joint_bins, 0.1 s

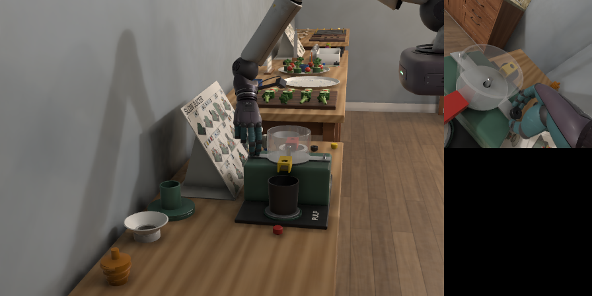R joints 9 69 4 78 -142 -55 40, 537 50 144, 0 0 -100, -25 97 0, 26, tips 15 26 125, 24 66 126, 6 68 126, -10 40 66, -22 39 59. Torso joints 841. Base. Camera 275 1449 603, 23 -92 -30, -97 -24 -3

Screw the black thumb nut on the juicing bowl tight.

128 128 128 129 129 129 129 52 128 129 128 128 128 128 128 128 128 128 128 128 128 128 128 128 128 128 128
